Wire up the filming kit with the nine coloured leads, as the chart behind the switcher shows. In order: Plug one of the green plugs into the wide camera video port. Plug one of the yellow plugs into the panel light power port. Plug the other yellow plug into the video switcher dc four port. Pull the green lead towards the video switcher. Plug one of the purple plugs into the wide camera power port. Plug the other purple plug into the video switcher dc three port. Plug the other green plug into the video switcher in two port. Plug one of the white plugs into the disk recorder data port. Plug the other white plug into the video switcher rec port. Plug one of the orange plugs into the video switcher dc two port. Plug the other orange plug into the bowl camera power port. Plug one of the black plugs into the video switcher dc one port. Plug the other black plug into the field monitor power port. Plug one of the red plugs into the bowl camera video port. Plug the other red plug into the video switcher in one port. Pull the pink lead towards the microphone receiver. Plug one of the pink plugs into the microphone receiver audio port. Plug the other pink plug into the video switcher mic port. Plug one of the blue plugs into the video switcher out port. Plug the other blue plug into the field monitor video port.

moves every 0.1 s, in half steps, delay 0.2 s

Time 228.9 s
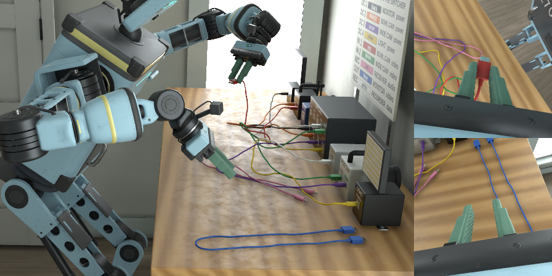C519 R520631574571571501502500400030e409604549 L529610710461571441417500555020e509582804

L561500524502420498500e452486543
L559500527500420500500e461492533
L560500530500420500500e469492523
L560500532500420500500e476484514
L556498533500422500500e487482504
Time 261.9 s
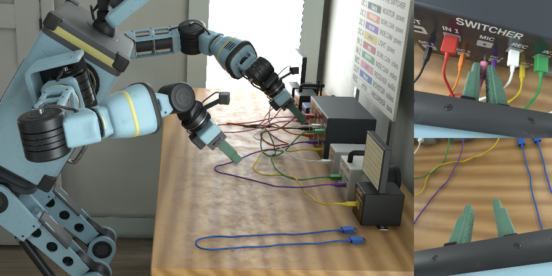C519 R524631597569571516523500403030e420603549 L586643725571571502503499400010e492589773

hold
L508498504502498500500
L516496507
L520498505
L518498501500500498500
L516500499
L516500501
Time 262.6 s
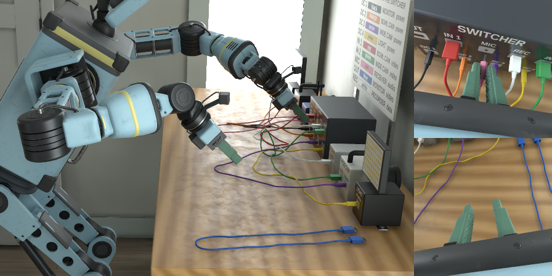C519 R524631597569571516523500403030e420603549 L589642726570571503504500400010e492590771

hold
L506500500
hold
hold
L512500501
L520502501
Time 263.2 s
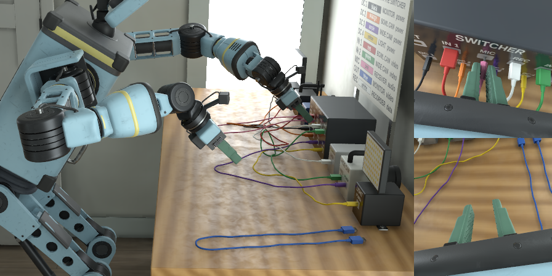C519 R524631597569571516523500403030e420603549 L591642726571571503504500400010e493591769

L524502501
L526502501
L526502501
L520502501
L510502500
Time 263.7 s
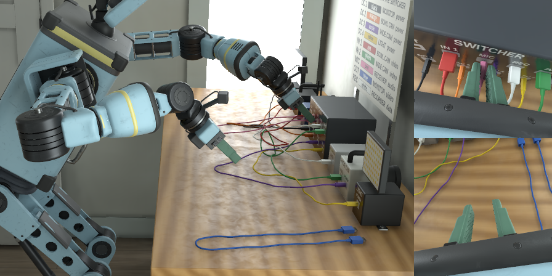C519 R523630597569570516523500403030e420603549 L593642726570572503504500400010e493593767

L504502500
L500500500
L496500500
hold
hold
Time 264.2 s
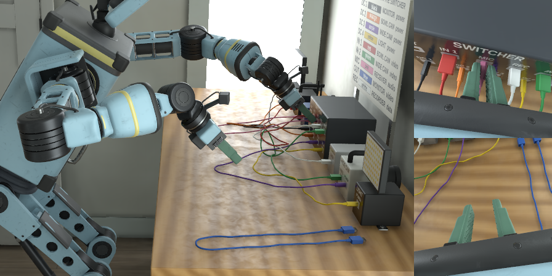C519 R524631597569571516523500403030e420603549 L594642726571570503504500400010e493592768

R498500500500500500517 L496500500500500502512
hold
hold
hold
R504500498 L498498500
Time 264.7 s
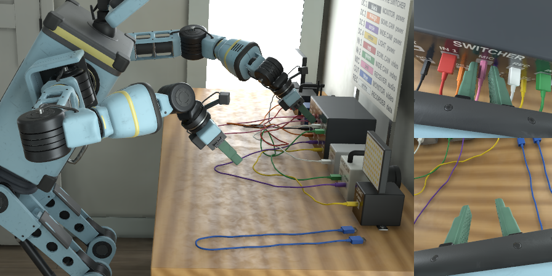C519 R524631597569571516523500403046e420603549 L593643726571571503504500400022e493592768

R518502495500502500500 L488488499
R535506490500504500500 L474474501
R555512483500506500500 L458460506e486456539
R575514474500508500500 L441452515502502500507e479444553
R602514467500510500500 L426460547
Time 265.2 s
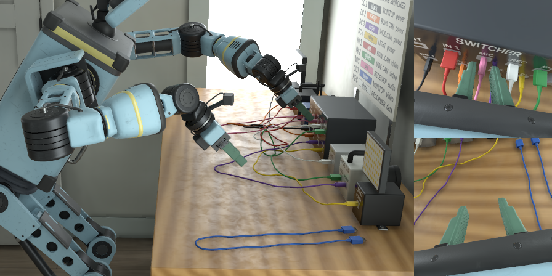C519 R527631596569571515522500402047e423602550 L590640726571571503504500400022e492590771

R618512462500512500500 L414476578500504500500
R626510460500514500500 L413490598500506500500
R624510460498514500500e598484535 L415498602500506500500e434486619
R612520463498512498500e588488538 L417498604500506500500e425494615
R596530468500510498500 L415498604500506500500e415502610
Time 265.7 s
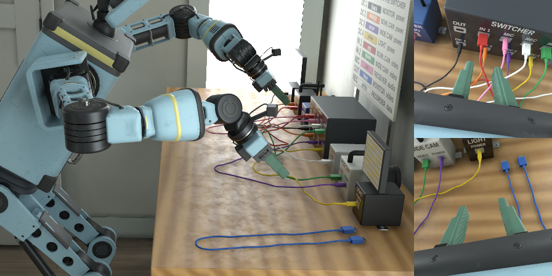C519 R558635586570571508511501401047e450598556 L568631743571570501501500400029e478578801

R569540475500508500500 L415500604502506502500e407512604
R549542482 L417498604e397518597
R529538489498504498500 L417500606500504502500e388536593
R512530495 L415500606500506500500e376552586
R504514498 L417498606502506500500e370556572
